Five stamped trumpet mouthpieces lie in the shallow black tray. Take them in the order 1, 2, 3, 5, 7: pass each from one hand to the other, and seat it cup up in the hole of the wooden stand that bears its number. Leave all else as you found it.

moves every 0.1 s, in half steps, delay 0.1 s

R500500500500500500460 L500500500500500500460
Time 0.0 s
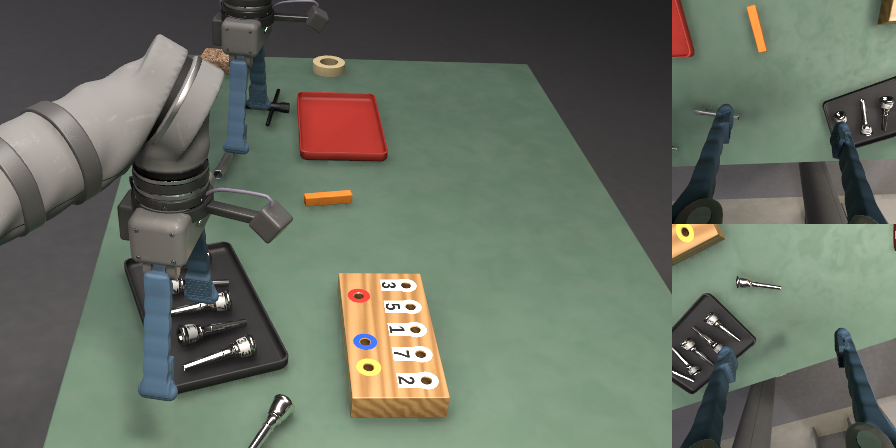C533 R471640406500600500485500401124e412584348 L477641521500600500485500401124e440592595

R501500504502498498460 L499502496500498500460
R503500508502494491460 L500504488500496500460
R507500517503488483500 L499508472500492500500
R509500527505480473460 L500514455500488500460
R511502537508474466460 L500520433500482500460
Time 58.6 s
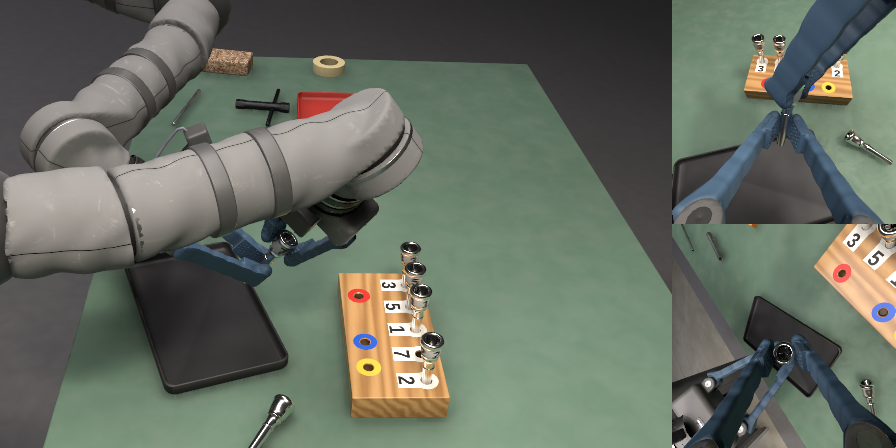C533 R493641453471580553572555457021e437593384 L488651452576564513505514401010e459597524

hold
L496498501
R502500500 L488492500
R515502495499500494500 L480482500
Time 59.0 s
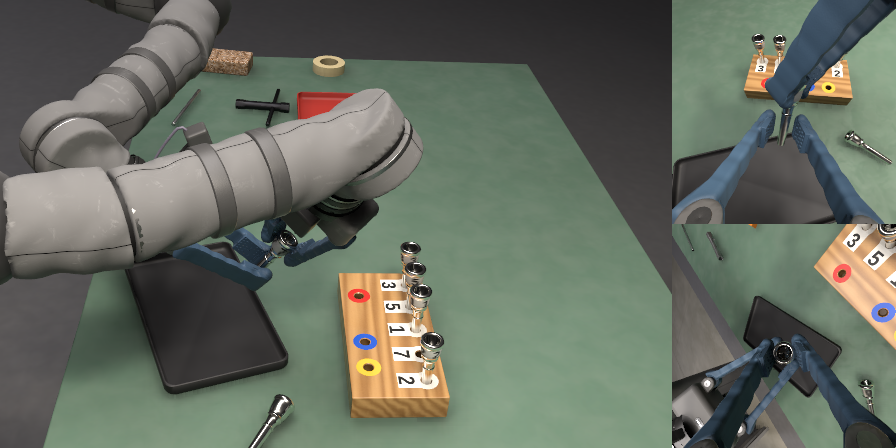C533 R493641453471580553572555458021e437593383 L488651452576564513505513401023e459597524

R537504491497500484500 L472472501
R566506484497500472500e506490511 L473466507
R593508477495500462500 L479464518e512442498
R611508472494500454500 L485464527e515422505
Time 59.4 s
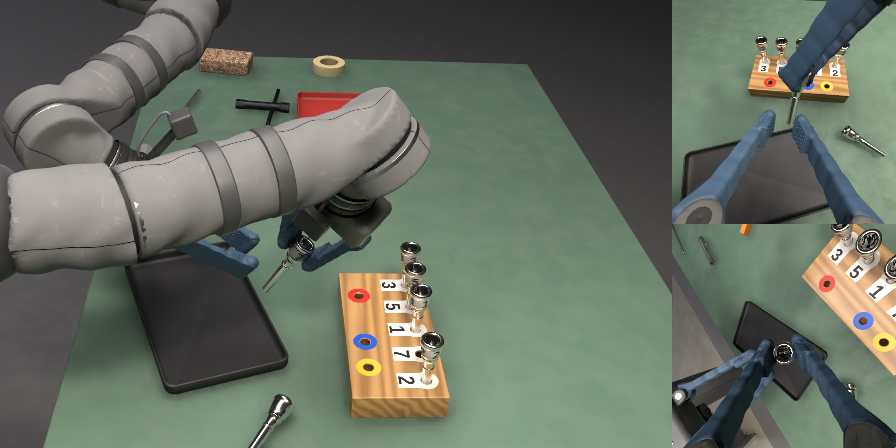C533 R500642451478583552577547457021e437592385 L483646453576564512505513401023e460594524

R620510468493500450500 L488462535e514406510
R622510468493500448500 L489464539e510406512
R624514467490502447500 L491468538e506410513
R614520469491502451500 L492478532e502430512
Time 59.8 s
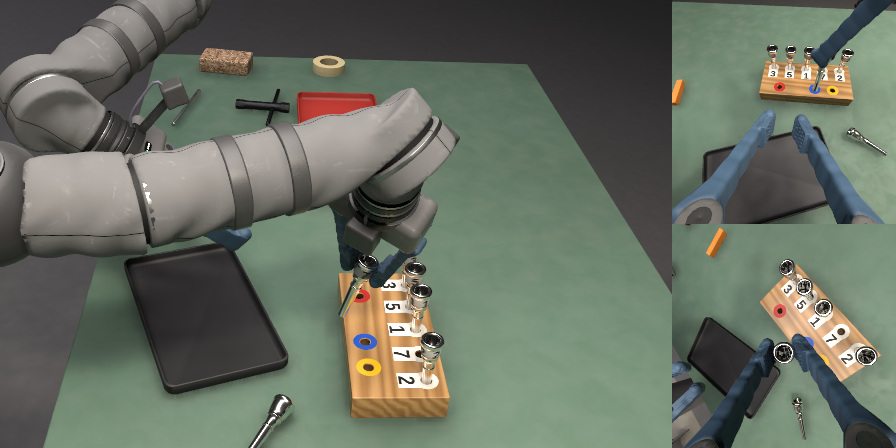C533 R520644446501587549587523457021e439591389 L481640459576564512505513401023e462581525

R597526474492502459500 L494494525
R570530481494502469500 L495508519
R541526490 L498514511
R517520495 L499514504
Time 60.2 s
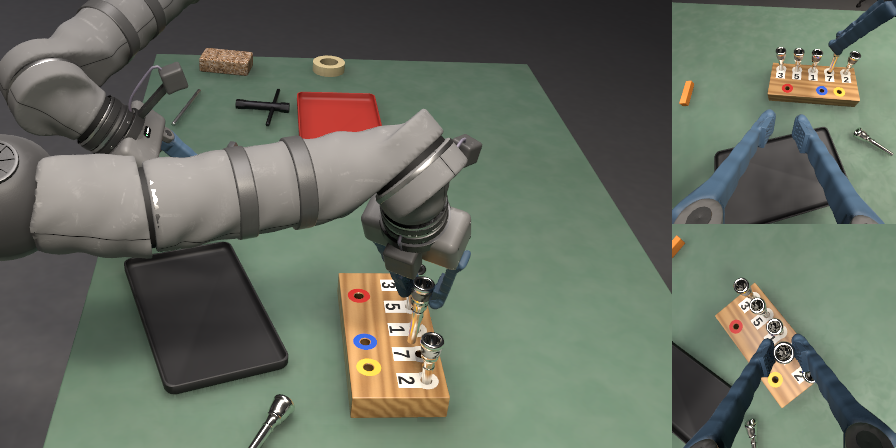C533 R535648442520587545590502456021e440592394 L480639463576564512505513401023e462572528

hold
L500504500
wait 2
R500502500
R500506500
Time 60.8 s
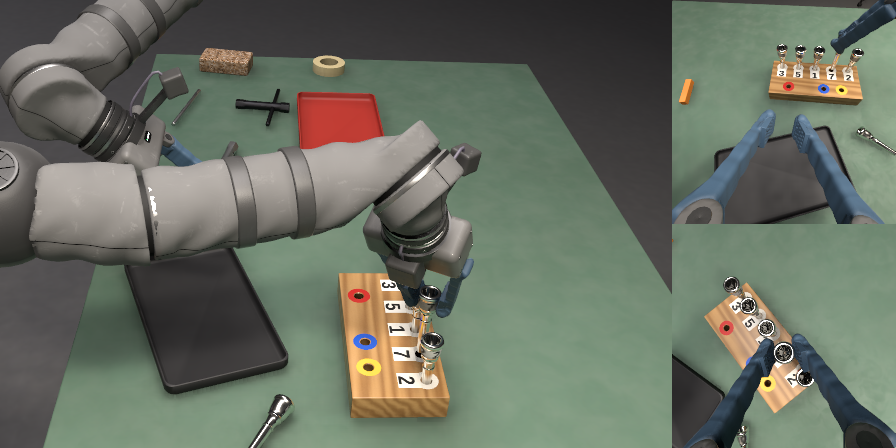C533 R536650441523587544589500455021e440594393 L480641463576564513505513401023e462573528

R502510502
R502512502
R500512500
R500512500
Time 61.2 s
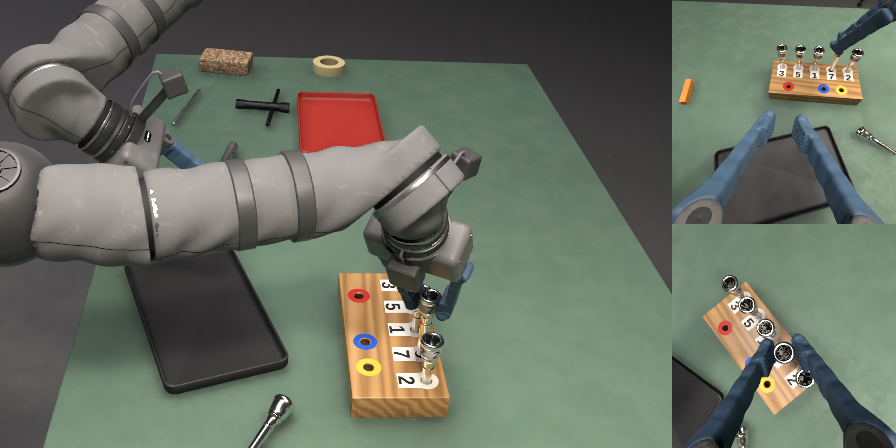C533 R536652441522587544589500455021e440594394 L480640463576564513505513401023e462573528

R500512500
R500512500
R500512500
R500512500
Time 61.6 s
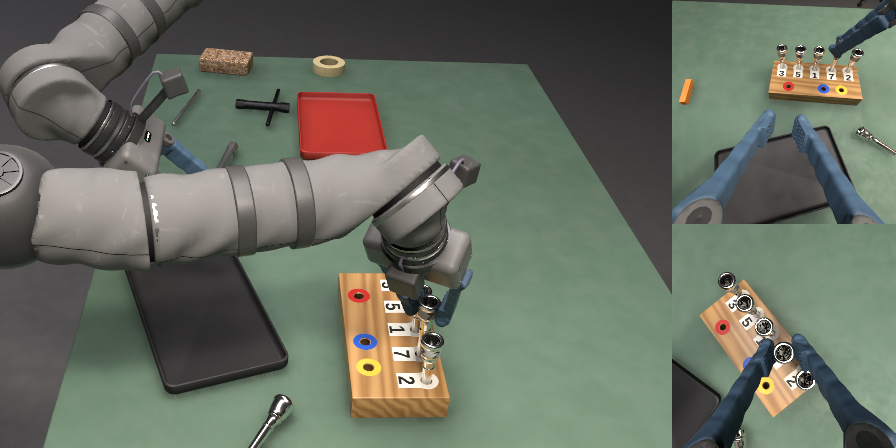C533 R536654441522587544589500455021e440595395 L480640463576564513505513401023e462573528

R500512500
R500512500
R500512500
R500512500
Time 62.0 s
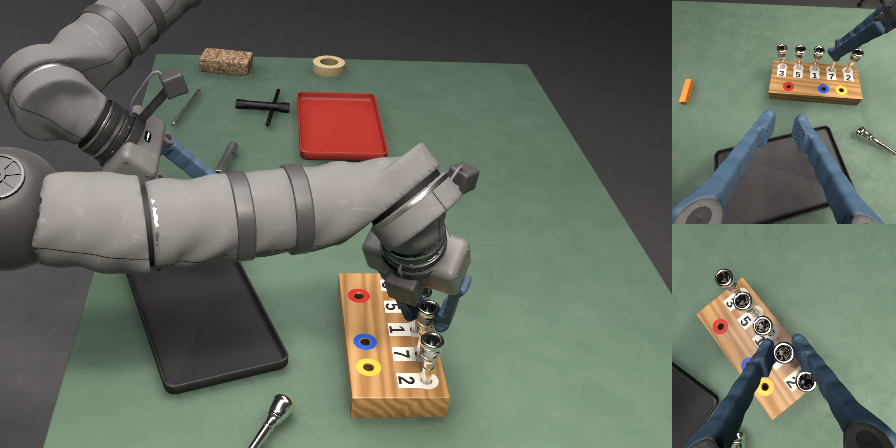C533 R536656441522587544589500455021e440596395 L480640463576564513505513401023e462573528

R500512500
R500512500
R500510500
hold
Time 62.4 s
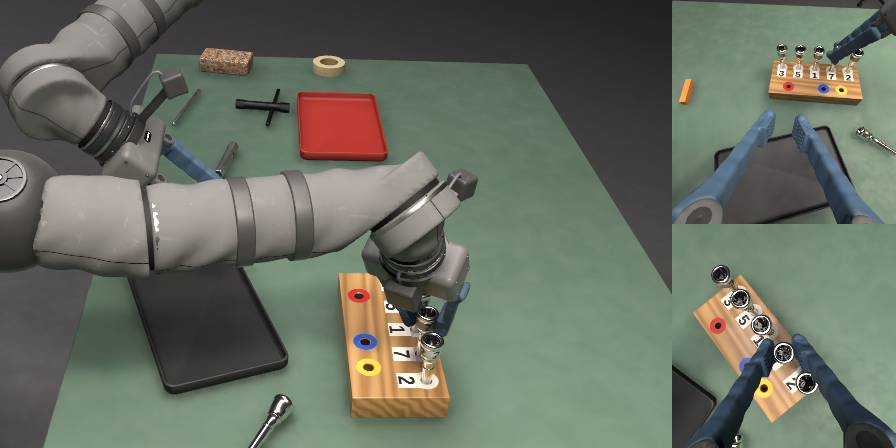C533 R536658441522587544589500455021e440597396 L480640463576564513505513401023e462573528

hold
R500504498500500500514
hold
hold
hold
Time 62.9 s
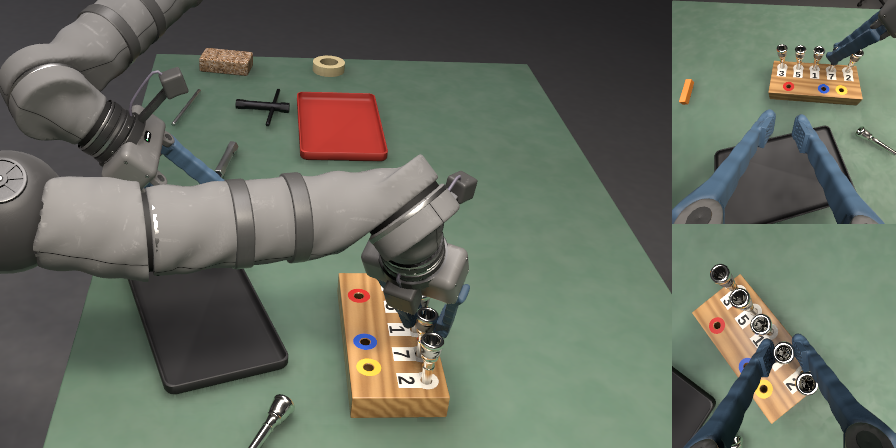C533 R536659441522587544589500455030e440597396 L480640463576564513505513401023e462573528

R500496500
R500486500
R497470496
R497446492
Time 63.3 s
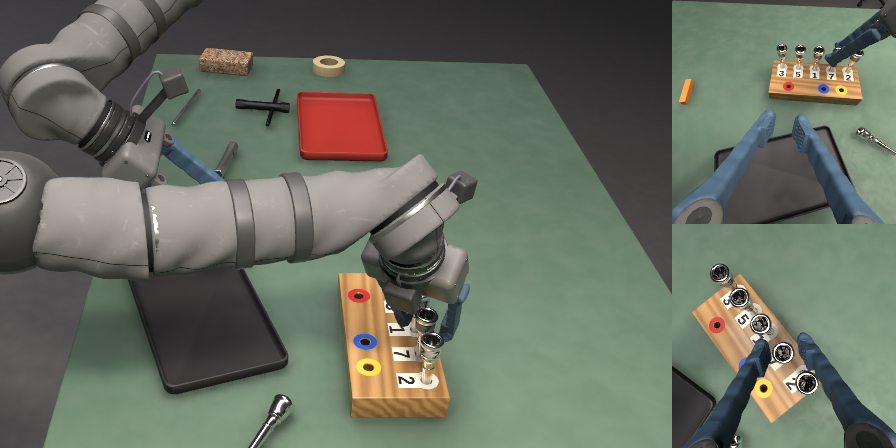C533 R536658441522587544589500455035e440597396 L480640463576564513505513401023e462573528

R494424487
R490406479
R487398474e496454454
R487416476e495458462
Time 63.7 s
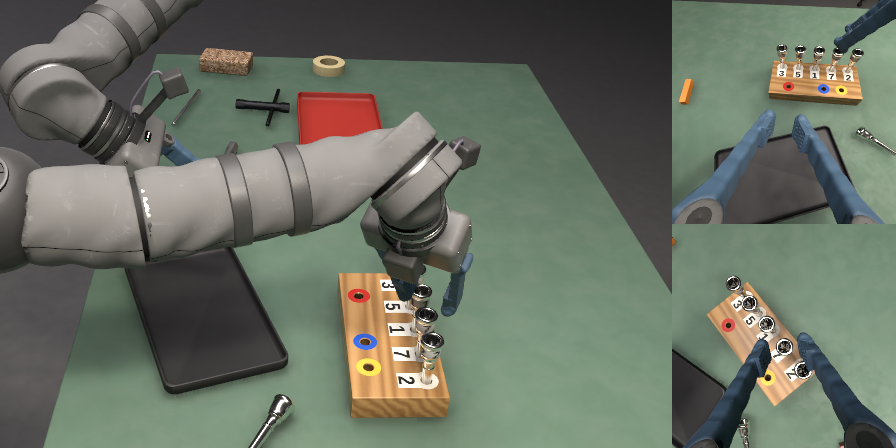C533 R535645439523587544589499455035e439593391 L480640463576564513505513401023e462573528

R491442481
R494472489
hold
hold
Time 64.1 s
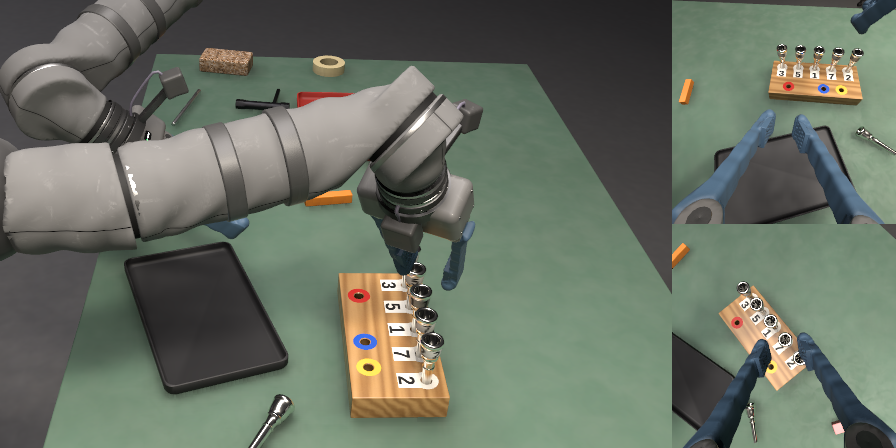C533 R533636436523587544589500455035e438588385 L480640463576564513505513401023e462573528

hold
hold
hold
hold
